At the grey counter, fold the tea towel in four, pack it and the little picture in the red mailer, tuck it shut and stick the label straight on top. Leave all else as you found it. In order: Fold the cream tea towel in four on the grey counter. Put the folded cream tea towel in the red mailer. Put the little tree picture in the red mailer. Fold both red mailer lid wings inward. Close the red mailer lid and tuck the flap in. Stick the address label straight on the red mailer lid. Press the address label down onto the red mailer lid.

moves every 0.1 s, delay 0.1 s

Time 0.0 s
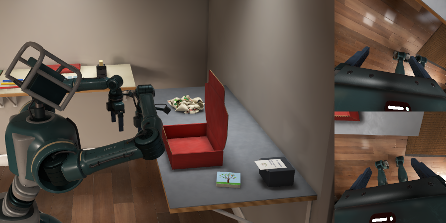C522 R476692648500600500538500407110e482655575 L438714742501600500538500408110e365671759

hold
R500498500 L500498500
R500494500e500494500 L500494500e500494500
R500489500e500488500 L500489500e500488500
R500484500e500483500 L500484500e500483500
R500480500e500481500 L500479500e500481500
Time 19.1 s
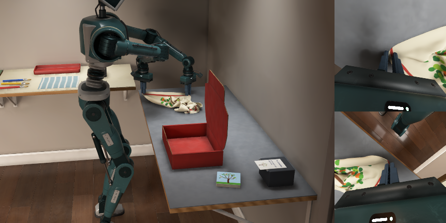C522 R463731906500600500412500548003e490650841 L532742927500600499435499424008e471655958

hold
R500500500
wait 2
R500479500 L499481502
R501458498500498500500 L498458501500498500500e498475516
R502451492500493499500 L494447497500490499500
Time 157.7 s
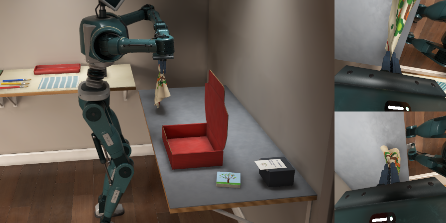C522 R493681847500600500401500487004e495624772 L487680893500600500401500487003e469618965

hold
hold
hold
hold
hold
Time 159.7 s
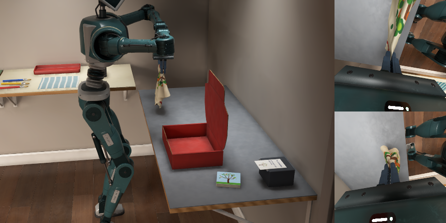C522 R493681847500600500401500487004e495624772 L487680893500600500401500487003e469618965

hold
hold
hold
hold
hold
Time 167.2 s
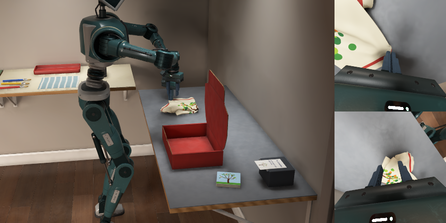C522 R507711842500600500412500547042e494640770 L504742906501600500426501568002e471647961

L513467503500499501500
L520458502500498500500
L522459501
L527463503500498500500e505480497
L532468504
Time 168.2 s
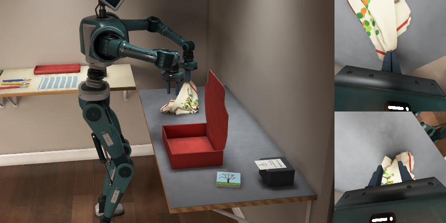C522 R507712849500600500413500549042e497642779 L535712909499600500423499563002e479636952

R501510550500506500500 L542507505500498499500
R500508538500505500500 L533508504
R500505526500504500500 L522507503
R501504521501503499500 L518506502501499499500
R501504521501503499500 L518506502
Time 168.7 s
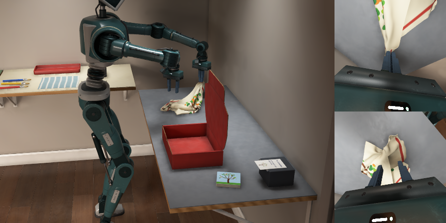C522 R508716870499600499418500558042e500647798 L553714911500600500421500562002e485643934

R501505524500503500500 L516506502500499500500
R501507535500504500500
R501509546500506500500 L502501501
R501510552500507500500
R501509547500506500500
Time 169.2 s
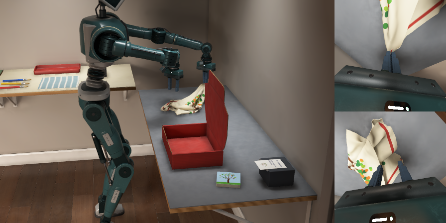C522 R509720887499600500423500563042e499650814 L558716911500600500421500561002e486646922

R501505526
R501501508501501499500
hold
hold
R496518501500498500500
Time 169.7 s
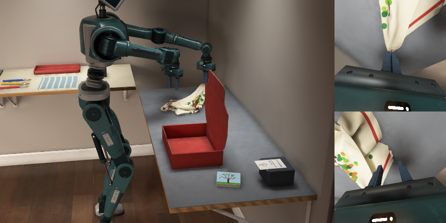C522 R509722900500600500426500568042e496652827 L558716911500600500421500561002e486646922

R491536502500495500500
R489542503500494500500
R490539503500495500500
R493529502
R498519500501499499500
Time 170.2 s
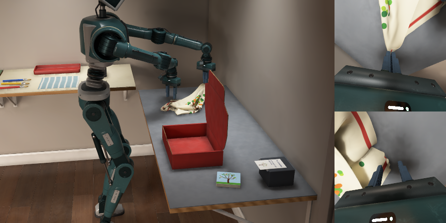C522 R504740901499600499421500562042e490662832 L558716911500600500421500561002e486646922

R500509500
hold
R500504499500500501460
R500504499500500501460
R500504499500500501460
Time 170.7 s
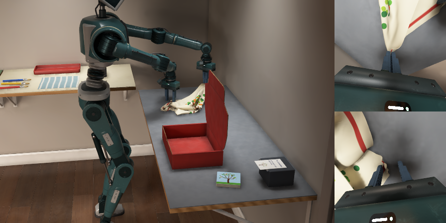C522 R505743901501600500421501561039e490662832 L558716911500600500421500561002e486646922

R498504501501500501466
R498504501
hold
hold
R498504500500500501500
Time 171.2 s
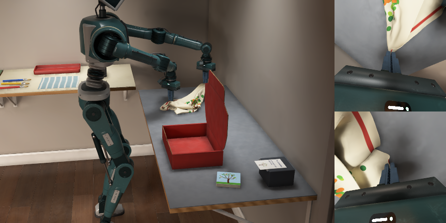C522 R505743901501600500421501561002e490662832 L558716911500600500421500561002e486646922

hold
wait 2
R499488498 L498485503
R500472497 L494470505500499500500e497474540
R501461495500497500500 L488465506500492499500
R499460493500493500500 L482467505500483500500
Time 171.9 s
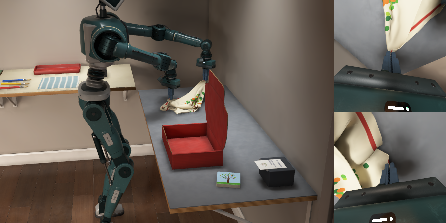C522 R505735900500600500420500561002e494657828 L556708913501600500419500559002e485637936

R498462489500490499500 L478469505500476500500
R495464486500488499500 L475471505499472499500
R492465483500488499500 L473473505499471499500e483475534
R491466481499488499500 L472474505499471499500
R490467479499488499500 L471475504499470499500
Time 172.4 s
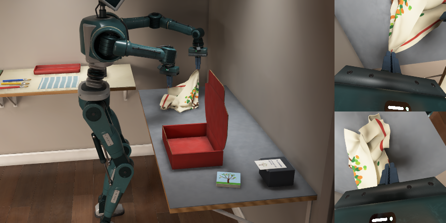C522 R502716894502600501411502545002e499648819 L544693915502600500402502521002e479626952

R489469479499488499500 L471476504499470499500
R488470478499487499500 L471476504499470500500
R488469478500487499500 L471476504499470500500e481482519
R488470478500488499500e503479478 L471476503499470499500
R488470477499488499500 L470476502499471499500
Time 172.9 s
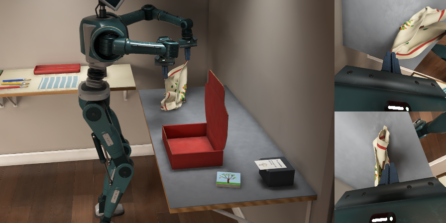C522 R495697881505600501402505520002e502635804 L526679918505600500408505460002e466615968

R488470478499488499500 L470475500499471499500
R488470478499488499500 L471475498498470499500
R489469478499488499500 L472475497498470499500
R489469478498488499500 L472475496498471499500e483485508
R489470478498488499500 L472475494498471499500e484484506
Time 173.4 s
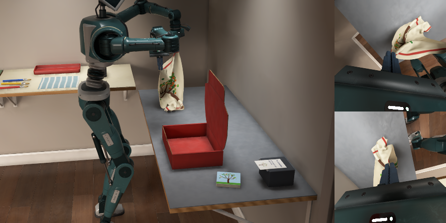C522 R489681870507600502400507499002e502626795 L511667918507600501440505420002e458609974

R490470478499488499500 L472476492498471499500e486486505
R490469478499488499500 L473476490497471499500e487486503
R491469478499488499500 L473476489497471499500e487484501
R491469479499488499500 L473476489497471499500
R491468479498488499500 L473475489497470499500
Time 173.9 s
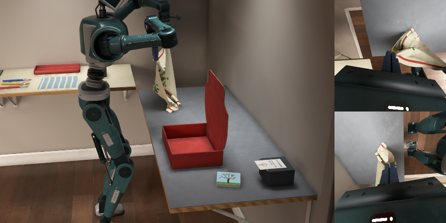C522 R483664858509600502403509476002e499617785 L496654914509600501491502400002e450601977

R492468479498488499500 L473475489497471499500
R492468478498488498500e488480480 L473476488497471499500
R492468478498488498500e484474478 L474476488497471499500
R492468479498488499500e484478479 L473476488497471499500
R492468479498488499500e482479479 L473476488496471499500
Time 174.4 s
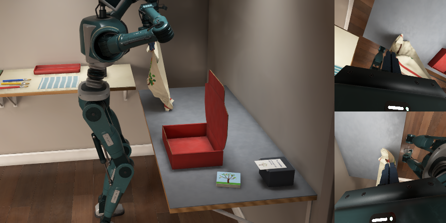C522 R477644844512599501413511452002e490604772 L479639908512599502550495414002e441589975

R492468479499488499500e480480479 L474476488496471499500
R492468479498488499500e478480479 L473476488496471499500
R493470480498488499500e476481481 L474477489496472499500e480480492
R495481487499493499500e484489487 L483485494498482500500
Re495497496 L495495498499494500500
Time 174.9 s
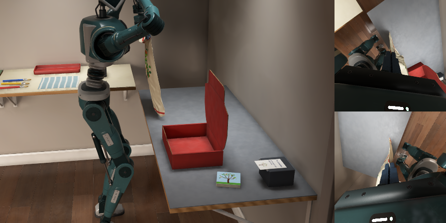C522 R473628834513599502425511434002e480595762 L465627902514599502585489449002e433580972

R502500500
hold
hold
R499500500
R499500501 L500500500
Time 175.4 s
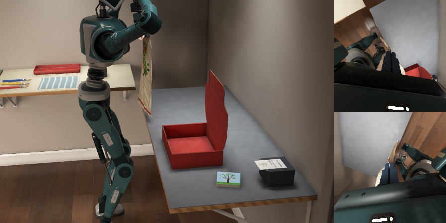C522 R473626833514599502426511433002e479595761 L464626902514599502588488454002e432579971

hold
hold
hold
hold
hold
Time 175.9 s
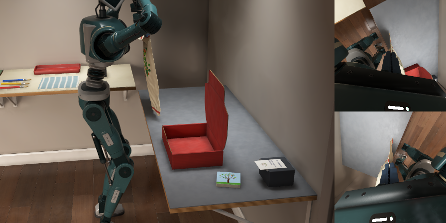C522 R472626833514599502426511433002e479594761 L464626902514599502588488453002e432579971

hold
hold
hold
R519512502500499498500 L518513504501500498500
R538525503500499495500 L537526508501500496500
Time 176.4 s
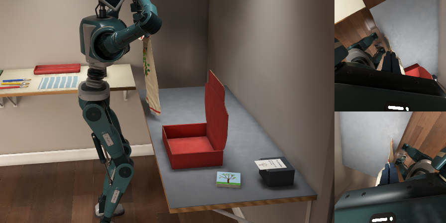C522 R473626833515599502427512433002e480596761 L465626902515599502588488453002e433580972

R545530503501500495500e508522495 L545530510501500495500
R545528504501500494500e506519495 L546528510501499494500
R545525505501500494500e507517499 L545525508501499493500
R547523506501500494500 L546523508501500493500
R549521506501500494500 L548522508501500494500e518508496
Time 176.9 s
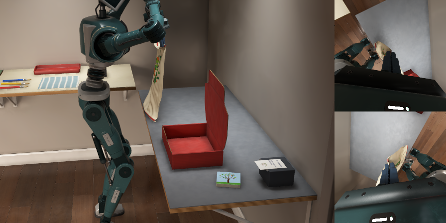C522 R496640835522597503428518433002e484605760 L487640906523597503587481454002e442585972

R549521507501500494500 L549521508500500494500e518508494
R547523507501500493500 L548523507500500494500e519510494
R545527507501499493500 L545527507501500494500
R541531506501499494500 L541532506501500493500
R538535506501500494500 L538535505501500493500
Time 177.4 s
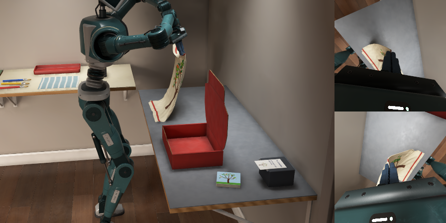C522 R524655838534594504431528433002e490616763 L515655910533594505584473453002e455593968

R535538505501500494500 L535538505501500494500
R533540505502500494500 L533540505501500494500e520517492
R532541505502500494500 L533541505501500494500e519518491
R532541505501500494500 L533540505500500494500e519521491
R532541505501500494500 L532541505500500494500e519524491
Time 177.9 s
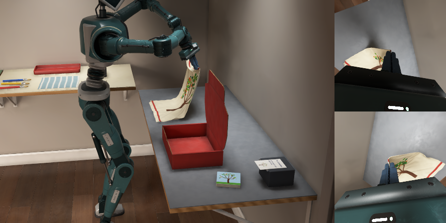C522 R543677840543590505434535434002e493627767 L534677912543590506581465453002e467604963

R532541506501500494500 L532541504501500493500e519525489
R532541505501500494500 L532541504501500493500e517533491
R527538504501500495500 L527537504e513535494
R500521501500500504500 L500520500499500504500
R471504496498500513500 L471503496498500512500
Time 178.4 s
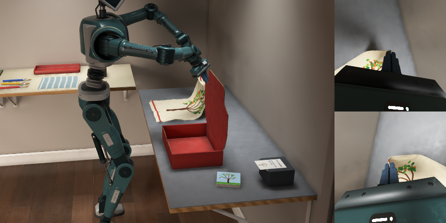C522 R558697842551586506437542434002e496636773 L549697914550586507578459452002e474617958

R457499494498500517500 L458499493497500516500
R455506493498500518500 L456506493497500518500
R457511494497500519500e498498495 L457511494497500519500e497499504
R457513494497500519500 L456513493497500519500
R456512493497500518500 L456512493497500519500
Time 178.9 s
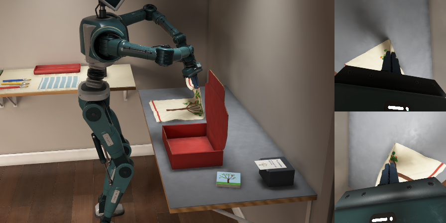C522 R536701840520598503428517433002e494636770 L527701911520598502587483453002e471617963

R459511494497500517500 L459511494498500518500
R475507497498500511500 L476507497499500511500
L492502499
L499500499
hold
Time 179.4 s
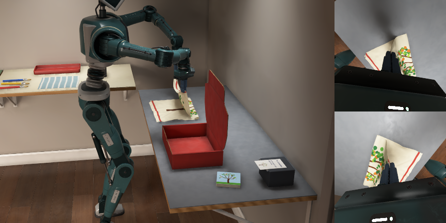C522 R522705838500600500426500433002e494638769 L513705909500600500588500453002e471619964

hold
hold
R501500500
hold
R501500500
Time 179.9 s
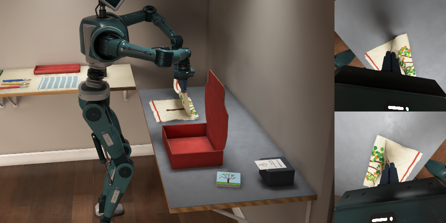C522 R522705838500600500426500433002e494638769 L513705909500600500588500453002e471619964

hold
hold
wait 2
R488513494 L488514495
R477526488 L475527490e503509498
R473531485 L470530487e505509495
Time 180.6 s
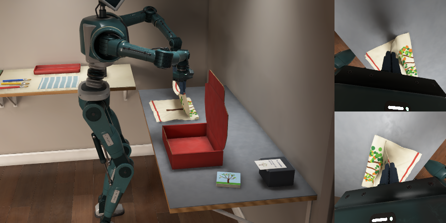C522 R517711835500600500426500433002e492640766 L507711907500600500589500453002e472622963

R473530485 L471529487
R473530486500500501500 L472531488
R474530487 L472531488e504524497
R475531488e495506495 L472531489e501529499
R475533489e491514492 L473532491e498534501
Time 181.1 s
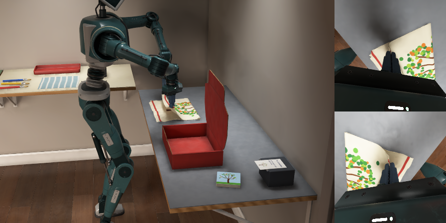C522 R502728828500600500426500433002e487646760 L492728901500600500589500453002e474632961

R477534492e489521493 L476534493e496538501
R479533494e492518498 L479533495e492540502
R488520497 L487521498e492526503
L496507500
hold
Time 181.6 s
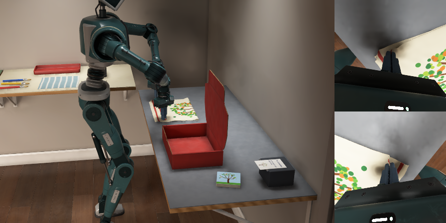C522 R494741825500600499426500432002e484654759 L483741898500600500588500453002e471648962

hold
R496501500 L496501500
R492501499 L492502499
R494501499 L493502499
R498501499501500500538 L497501500500500500538
hold
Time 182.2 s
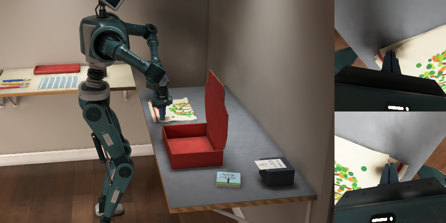C522 R492742825500600500426500433002e483654758 L481741898500600500588500453002e470648962

R499500500
L501499500
hold
hold
R500497500 L500497500
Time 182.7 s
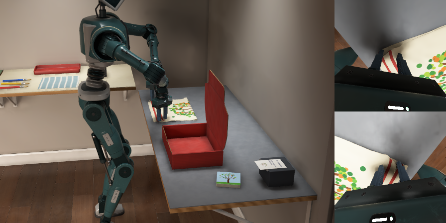C522 R492742825500600500426500433040e483654758 L481741898500600500589500453040e470648962

R500481500 L500481500
R502464501500499500522 L500464498500502500512
R510461505499493499500 L497460489500513500500e506476499
R519468510499485499500 L494465478500525500500e514477487
R531480516500482499500 L492478465500530500500e521486473
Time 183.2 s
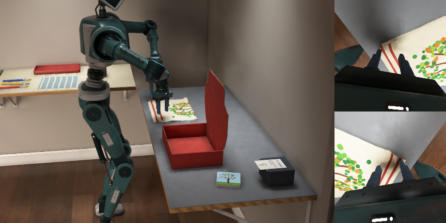C522 R493729826501600500429501429054e483648756 L480729896500600500584500446051e471641964

R539492520500482498500 L490491455500530501500e525497460
R542497523500482498500 L494500450500530501500e524505453
R542498524500482498500 L498505450500530500500e521505449
R542498523500482498500 L502509451500530500500
R541498523500482498500 L505510455499528500500
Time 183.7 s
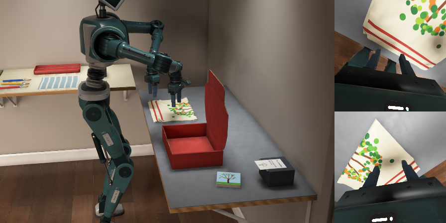C522 R514723837503600500458502409062e492644768 L476724873500600500541500409052e483639941

R540499526500482498500 L504507472499517500500
R536501530499482497500 L501502491
R526504536499482497500
R515507541499482498500
R504510544499482498500
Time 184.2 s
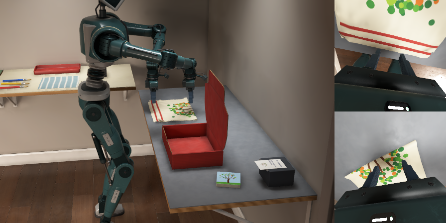C522 R534723853506600501491501400062e499645788 L477727860500600500515500401052e486642928

R497510543500483497500
R496507526500490498500 L500500500500501500500
R498502508
L500500500500500500500
hold
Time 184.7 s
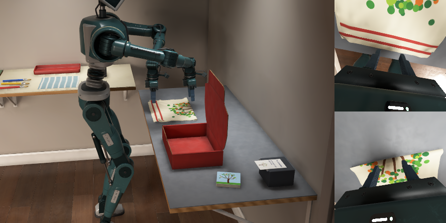C522 R535727869508600501514500401062e500648804 L477727860500600500514500401052e486642928

R500502500500500500497 L500502501
R498513498500501500497 L498513501500501500500
R496525497500502500500 L497524501500502500500
R496529496500502500500 L496529501500502500500
R497528497500502500500 L495528500500502500500e498514492
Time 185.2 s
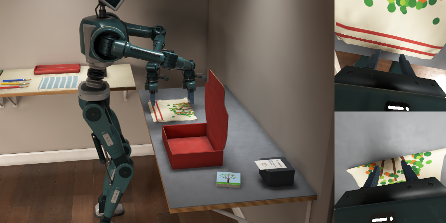C522 R534734868508600501512500401059e499653804 L476734861500600500513500401052e485647928

R498523498 L497523500e498511494
R499517499 L500516501
R500509500 L499509501
R500505500 L500503500
hold
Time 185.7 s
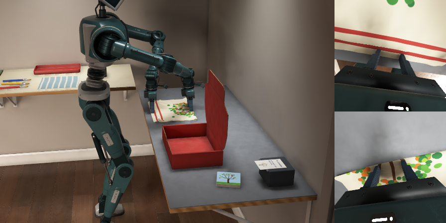C522 R533742867509600500511499401059e498657806 L475742861500600500511500401052e484651926

R500505500501500500490 L500503500500500500490
R500505500501500500490 L500503500500500500490
R500505500500500500490 L500503500500500500490
R499505500500500500490 L500503501500500500490
R499505500501500500490 L500503501500500500490
